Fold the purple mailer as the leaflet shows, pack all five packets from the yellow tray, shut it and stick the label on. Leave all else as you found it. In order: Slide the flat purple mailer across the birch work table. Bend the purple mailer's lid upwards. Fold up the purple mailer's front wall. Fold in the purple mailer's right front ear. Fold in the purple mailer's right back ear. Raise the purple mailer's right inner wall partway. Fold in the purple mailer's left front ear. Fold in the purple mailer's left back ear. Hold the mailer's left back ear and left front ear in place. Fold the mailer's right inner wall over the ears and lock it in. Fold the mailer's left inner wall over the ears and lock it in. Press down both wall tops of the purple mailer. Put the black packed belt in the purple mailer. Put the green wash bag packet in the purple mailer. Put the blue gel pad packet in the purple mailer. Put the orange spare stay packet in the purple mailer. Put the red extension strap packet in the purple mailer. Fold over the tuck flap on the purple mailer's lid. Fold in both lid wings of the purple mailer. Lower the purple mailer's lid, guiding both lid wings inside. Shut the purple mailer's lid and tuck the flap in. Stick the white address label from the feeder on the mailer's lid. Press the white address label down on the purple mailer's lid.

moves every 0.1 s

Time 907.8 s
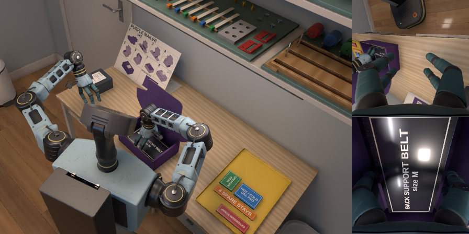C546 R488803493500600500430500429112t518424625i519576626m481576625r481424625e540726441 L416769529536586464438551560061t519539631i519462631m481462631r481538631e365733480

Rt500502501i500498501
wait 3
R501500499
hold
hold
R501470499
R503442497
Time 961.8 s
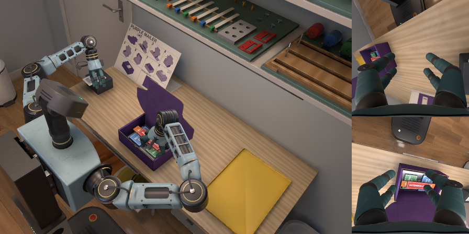C546 R495760453477597512415474545059t519462631i519538631m481538631r481462631e530718374 L419769558522586454462551577061t519539631i519462631m481462631r481538631e355734528

R517491506503505512500 L519487491491494500500
R533483514505511523500 L538476484482489500500
R547477520507515532500 L554467478474485501500
R555474523508518536500 L561462475471483501500t500499500
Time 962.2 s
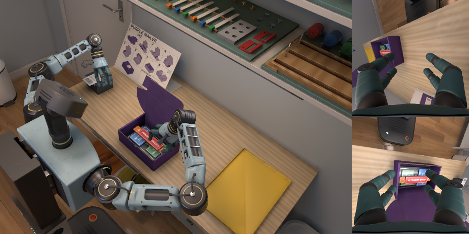C546 R503755459457588519428454553059t519462631i519538631m481538631r481462631e530720373 L431762554528577442454564562061t519539631i519462631m481462631r481538631e362734530

R557473524508518538500 L563460473469482501500
R556472524509519538500 L563460472469482501500
R555472524509519538500 L562460472468482500500
R555473525509519538500 L563460472468481500500
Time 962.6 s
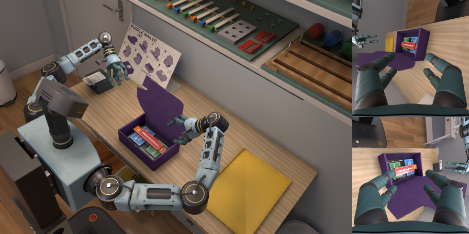C546 R520745467431563535465428559059t519462631i519538631m481538631r481462631e531725376 L451749546541555427445578529060t519538631i519462631m481462631r481538631e375735532

R555473525509519538500 L563460472468481500500
R552475524508518537500 L560462473470482500500
R537481517507514527500 L543471480477487500500
R521489509504509516500 L524483488
